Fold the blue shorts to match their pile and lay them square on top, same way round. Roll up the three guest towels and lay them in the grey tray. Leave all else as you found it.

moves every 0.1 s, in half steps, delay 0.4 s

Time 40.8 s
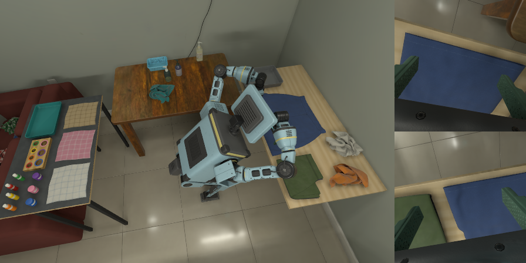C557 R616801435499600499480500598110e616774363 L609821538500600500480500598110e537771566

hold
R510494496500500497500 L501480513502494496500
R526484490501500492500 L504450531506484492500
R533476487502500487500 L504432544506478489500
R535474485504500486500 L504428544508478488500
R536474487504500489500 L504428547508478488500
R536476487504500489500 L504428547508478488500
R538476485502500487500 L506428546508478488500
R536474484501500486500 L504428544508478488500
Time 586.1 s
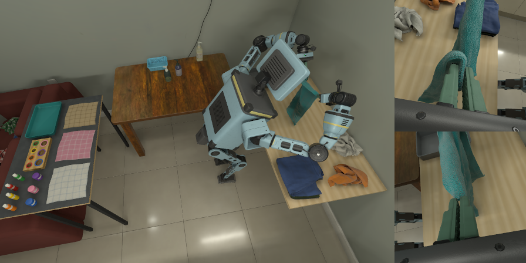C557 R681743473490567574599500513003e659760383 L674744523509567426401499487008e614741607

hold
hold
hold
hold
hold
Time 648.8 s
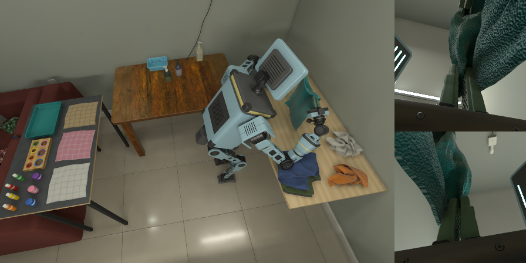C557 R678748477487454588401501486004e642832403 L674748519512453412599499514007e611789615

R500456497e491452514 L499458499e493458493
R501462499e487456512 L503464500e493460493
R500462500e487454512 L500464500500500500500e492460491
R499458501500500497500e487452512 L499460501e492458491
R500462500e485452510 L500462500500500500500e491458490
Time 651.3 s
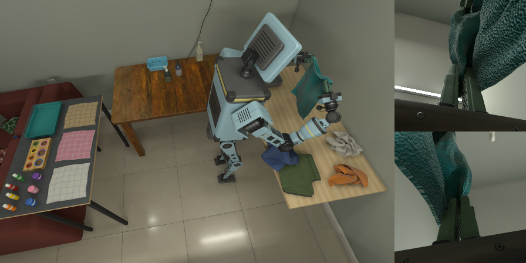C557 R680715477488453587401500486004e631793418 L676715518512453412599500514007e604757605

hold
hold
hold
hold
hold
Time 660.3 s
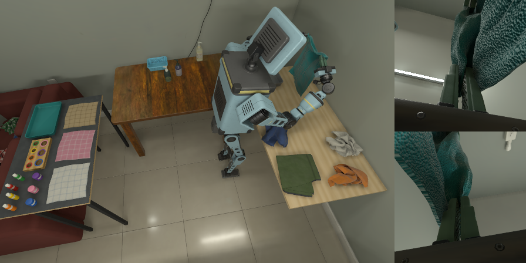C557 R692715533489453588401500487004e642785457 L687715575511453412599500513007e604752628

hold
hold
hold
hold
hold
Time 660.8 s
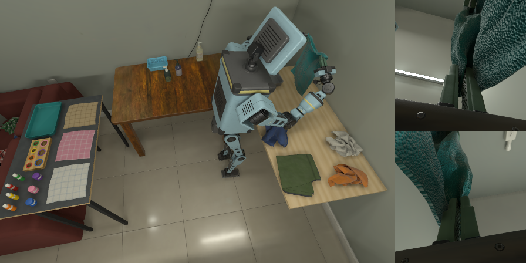C557 R692715533489453588401500487004e642785457 L687715575511453412599500513007e604752628

hold
hold
R504512499 L503512500500500503500
R508534501500500503500e501532507 L508534501e505536503
R510554502500500506500e506560513 L510554502500500503500e509564508
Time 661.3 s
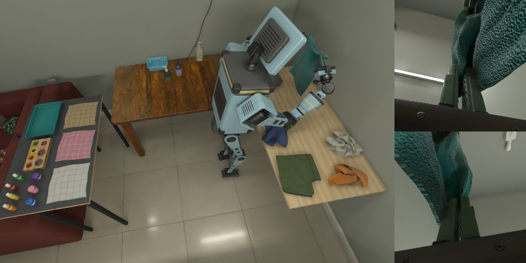C557 R692715533489453588401500487004e642785457 L687715575511453412599500513007e604752628

R508564503e508576512 L508566501e508578512
R496538501e512562511 L496538501499500499500e503564513
R493532498e512556505 L493534501e502558511
R493528498500500497500e515552502 L493530498500500497500e502554509
R494524500e517548501 L494524500e504552507
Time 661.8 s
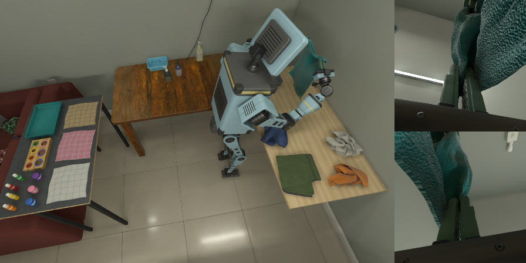C557 R694724533490454588401496487004e642793458 L689723575513454412599503513007e605759629

R494518500502500496500e520544501 L494516500500500497500e505548506
R492502499e520526501 L492500499499500496500e507534505
R493492498500500497500e511508501 L493492498e504514502
Le501500499
hold
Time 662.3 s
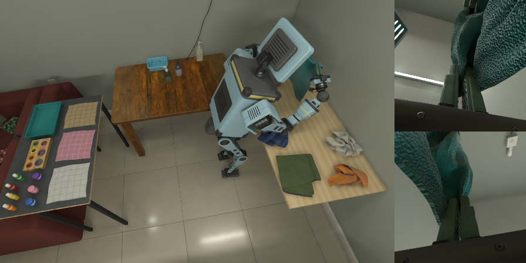C557 R693734533490453588401498487004e646811460 L687734575512454412599502513007e606778632

hold
hold
hold
hold
hold
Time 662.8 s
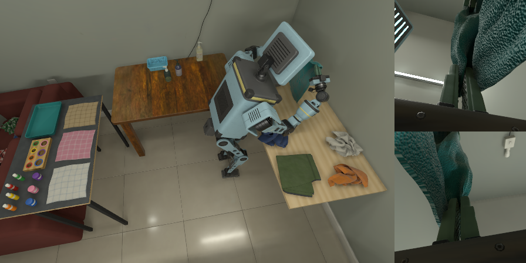C557 R692733533489453588401500487004e648811460 L686733575512453413599500513007e606780633

hold
hold
R507502502 L507502502
R515504502 L515504502
R520506501 L520506501
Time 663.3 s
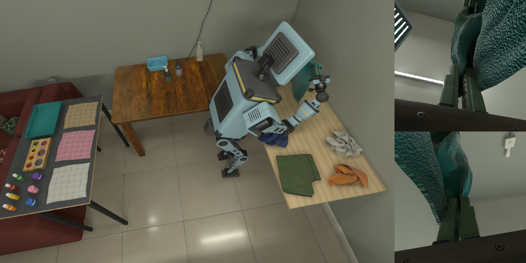C557 R692733533489453588401500487004e648812460 L686733575512453413599500513007e607780632

R521506503 L521506503
R524504503 L524504503501500499500
R527506503 L525506504
R530508503 L528506505
R531508505 L531508505
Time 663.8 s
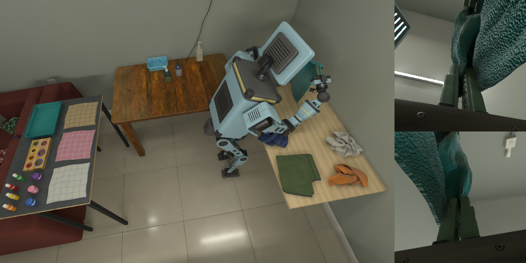C557 R695734533489453588401500487004e649811460 L689734575512453413599500513007e609780631

R531506505 L532508503
R532508503 L532508503
R532508503 L532506503
R532506503 L532506503
R531506505 L532508503
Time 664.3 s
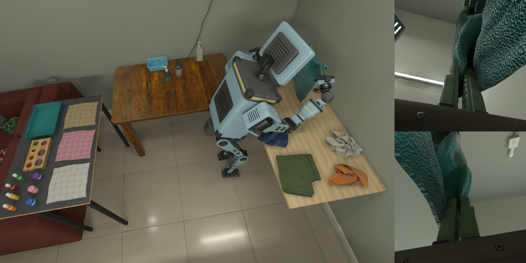C557 R702736534488453588401500487004e652807461 L697735576511453412599499513007e616780627

R531508505 L530506503
R530506503 L528506505
R527506503 L528506505
R524506503 L524506503
R521506503 L521504503
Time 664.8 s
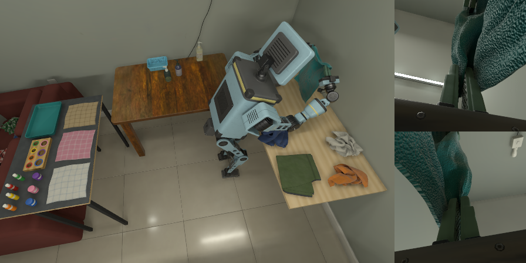C557 R711738536488453588401500487004e655801462 L706738577511453412599499513007e624779622

R518502503 L518504503
R515502502 L517504501
R510502502
hold
hold
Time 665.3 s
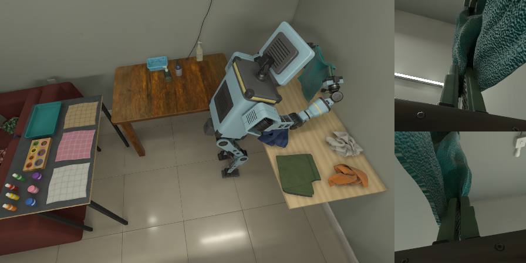C557 R719739537489453588401500487004e659795463 L713739579511453412599499513007e632777616

hold
hold
hold
hold
hold
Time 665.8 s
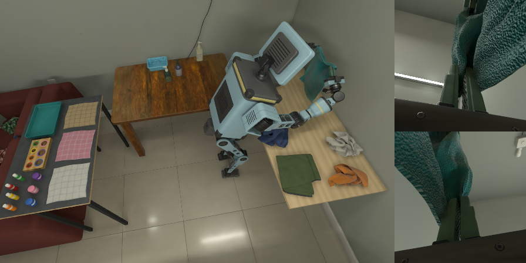C557 R720740537489453588401500487004e660794463 L715740579511453412599499513007e633776615

hold
hold
hold
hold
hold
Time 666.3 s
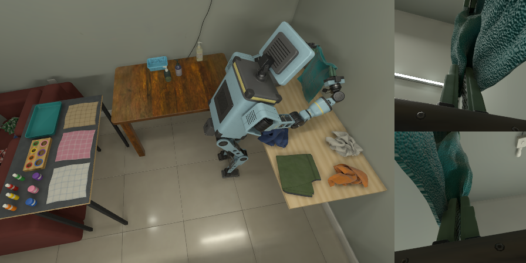C557 R720740537489453588401500487004e660794463 L715740579511453412599499513007e633776615

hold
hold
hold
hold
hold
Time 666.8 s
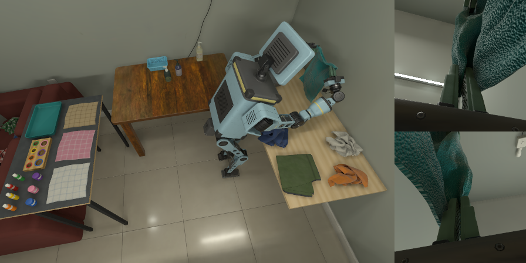C557 R720740537489453588401500487004e660794463 L715740579511453412599499513007e633776615

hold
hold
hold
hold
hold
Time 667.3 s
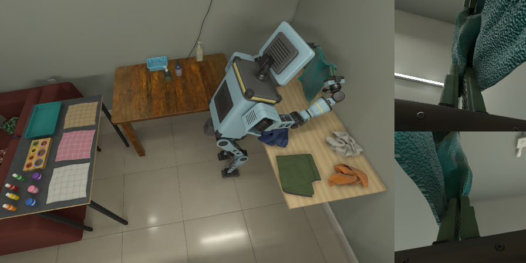C557 R720740537489453588401500487004e660794463 L715740579511453412599499513007e633776615

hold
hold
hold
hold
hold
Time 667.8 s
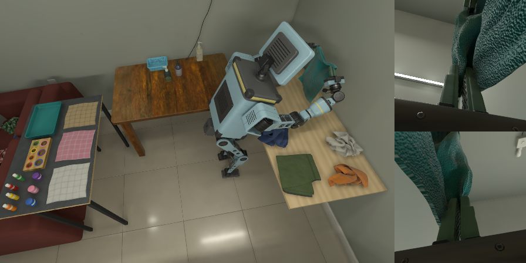C557 R720740537489453588401500487004e660794463 L715740579511453412599499513007e633776615

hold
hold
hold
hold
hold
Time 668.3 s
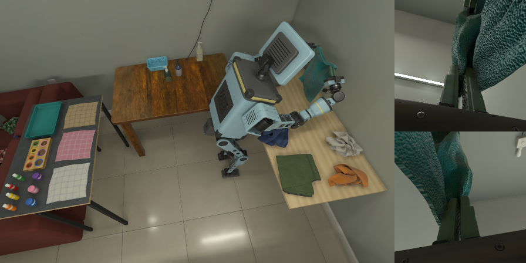C557 R720740537489453588401500487004e660794463 L715740579511453412599499513007e633776615

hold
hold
Re505500490
Re512500474
Re515498463
Re517494461
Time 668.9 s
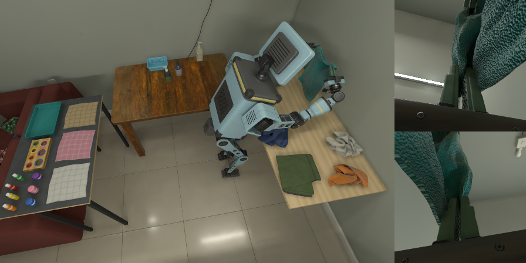C557 R720740537489453588401500487004e660794463 L715740579511453412599499513007e633776615

Re517490461
Re517488461
R500500500e516486464
Re515484466
Re515482468
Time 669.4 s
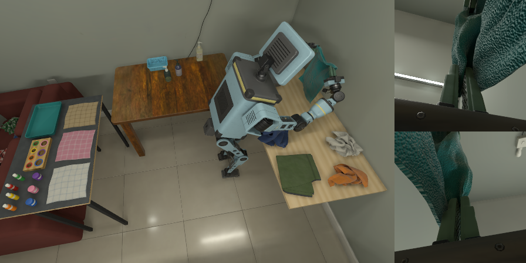C557 R720740537489453588401500487004e663793456 L715740579511453412599499513007e633776615

Re513480470
Re513478470
Re513476472
hold
hold
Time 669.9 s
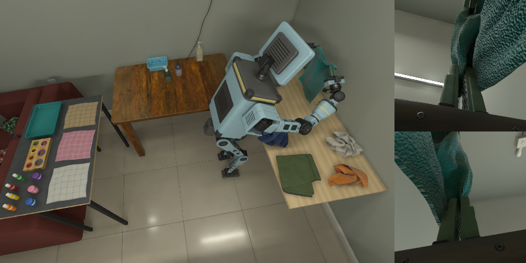C557 R720740537489453588401500487004e667789446 L715740579511453412599499513007e633776615

R500500500
hold
hold
hold
hold
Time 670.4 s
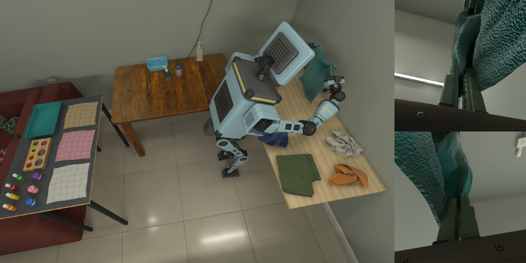C557 R720740537489453588401500487004e669785441 L715740579511453412599499513007e633776615

hold
hold
hold
R493494493 L495494494
R487490485 L488488487
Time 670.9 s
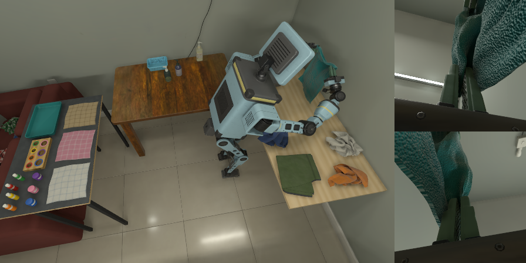C557 R720740537489453588401500487004e669785441 L715740579511453412599499513007e633776615

R484486479 L483486481
R483484478501498499500e494516487 L481486479
R480482478e491522490 L480484478
R479482476e491522487 L479480476
R478480472e491518484 L478480475
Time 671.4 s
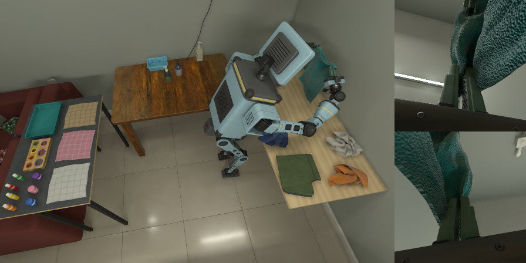C557 R719739535489453588401500487004e669786439 L714738577511453412599499513007e632777616

R478480472e491516484 L478480475
R479480473e492516485 L478480475
R479482476 L480482475499500501500
R479480476501498499500 L480482478
R482482476 L481482479500500500500
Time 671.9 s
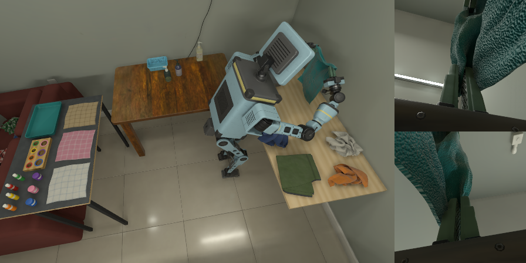C557 R714734529488453587401500486004e667791434 L708734571511453412599500513007e627778620

R483486481 L483486481
R487488485 L487488485
R492494491 L492494491
L497498497
hold
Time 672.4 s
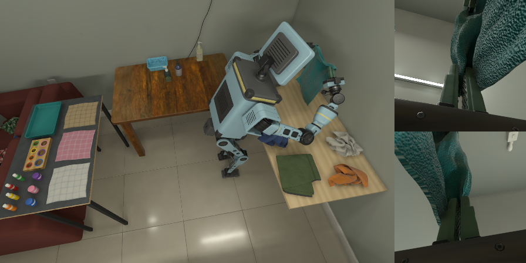C557 R708729522487453587401500486004e666793429 L702728564512453413599500513007e624779623

hold
hold
hold
R500496500 L500496500
R497480500500500497500e491502532 L497482500e497484500
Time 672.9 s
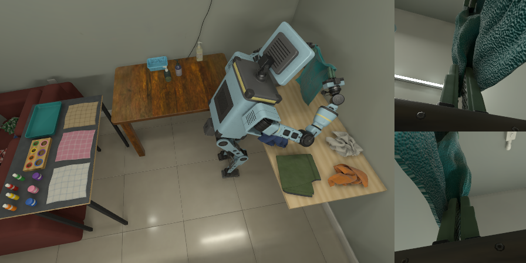C557 R706727519487453587401500486004e665794427 L701727562512453413599500513007e623779623

R493460498e478496562 L494460500500500497500e495462494
R492444499500500497500e472476570 L492442499e495446491
R494440500500500497500e472460565 L493440498500500497500e495444488
R499450501e473454554 L497450500e494448487
R500458500e470452542 L500458500e493450483
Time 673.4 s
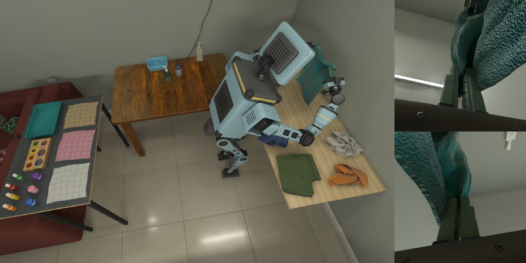C557 R706725519487453587401501486004e665794429 L700725562512453412599500513007e623778623

R503470500e468452539 L504472499e493454480
R507488502500500503500e465454536 L508488501500500503500e492460475
R513510502498500504500e470472529 L513510502501500504500e494478478
R510516502498500504500e485492516 L511516501e498496489
R507512502 L507514499500500503500e501508499
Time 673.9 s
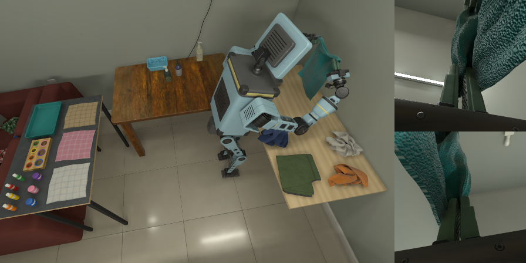C557 R705710519486453587401503486004e657783445 L699709562511453412599498513007e621762620

Le500502503
hold
hold
hold
hold
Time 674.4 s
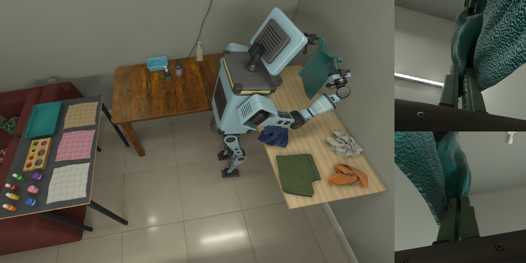C557 R707710520487453587401500485004e652777452 L701711562512453412599501513007e620758616

hold
hold
hold
hold
L500498500
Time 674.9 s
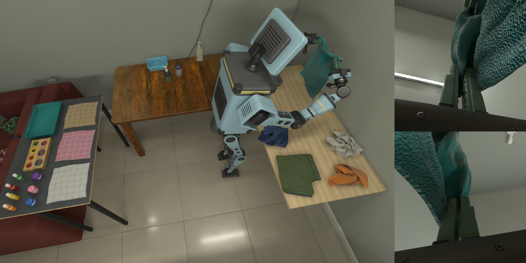C557 R707710520487453587401500486004e652777451 L701710562512453412599500513007e620757616

hold
hold
R494498490500500506500 L494496490498500507500
R487496482498500513500 L487494482498498513500
R483496478499500517500 L483496478499498517500
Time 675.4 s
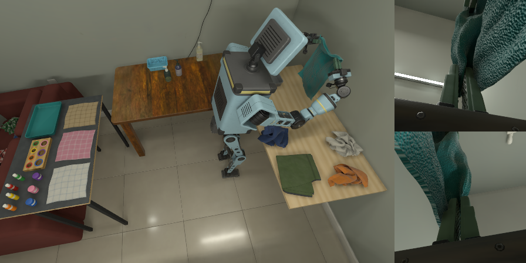C557 R707710520487453587401500486004e652777451 L701710562512453412599500513007e620757616

R480494475497500518500 L480496475497500518500
R480496475497500521500 L482496473496500520500
R482494473499500523500 L482494473497500521500
R482494473499500523500 L482494473499500523500
R479494473497500524500 L479494473497500524500
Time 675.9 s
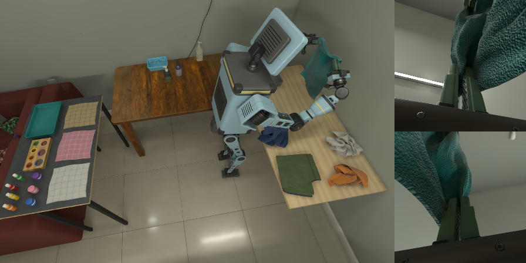C557 R704709516491453588401492486004e650780449 L698709558517453413599509514007e617758619

R478496472496500525500 L479494473496500525500
R479496473497500527500 L479496473496500525500
R480494475497500527500 L479494473496500525500
R479496476497500527500 L480494478497498527500
R480496478498500528500 L481496479495498528500
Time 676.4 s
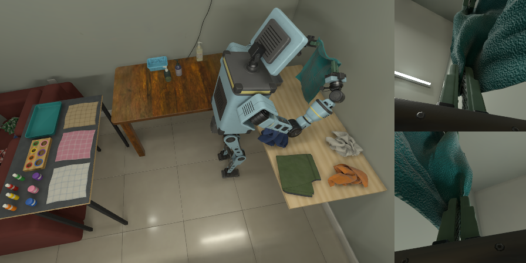C557 R699708509501455589405471487004e647787440 L693707551526455414595530513007e611758624

R481496479497498530500 L479496479495500528500
R481496479497498530500 L480496478497502530500
R480496480497500530500 L481494479497500530500
R480496480497500530500 L481496482495500528500
R480496480497500530500 L481496482495500528500
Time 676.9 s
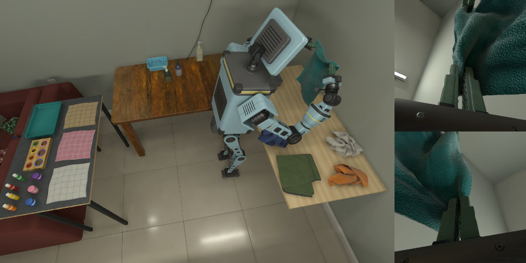C557 R693707502513460591416447489004e645790429 L688706544538460417584553512007e605754628

R483498483497500530500 L481496482497500530500
R484498482495500528500 L483496483495500528500
R485498484495498528500 L484498485497500527500
R485498486495498528500 L484500485497500527500
R484496488497500527500 L485498489496500525500
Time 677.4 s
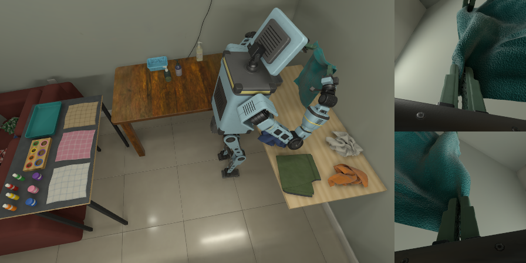C557 R688706496524469592436424491004e645788418 L682705538548470418564577509007e600743633

R485498489497500524500 L486498491497500524500
R488500492497500524500 L488498489497500524500
R489500491497500524500 L489498491497500521500
R491498492497500521500 L491500492497500521500
R490498495497500518500 L490500495497500518500
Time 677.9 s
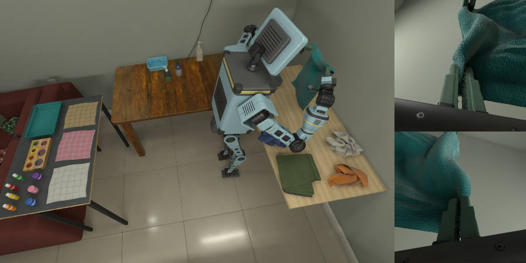C557 R684705492529479593456411494004e646785413 L678705534554479419544589506007e597734634

R492500497499500517500 L492500497499500517500
R492500497498500515500 L493500498498500515500
R495498497498500510500 L495498497498500510500
hold
hold
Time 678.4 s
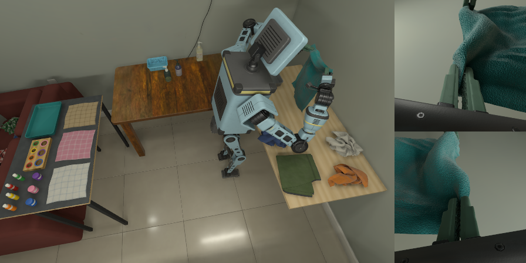C557 R681705490533488594475403497004e647781410 L675705532558488419525597504007e594723635

hold
hold
hold
hold
Re499498490
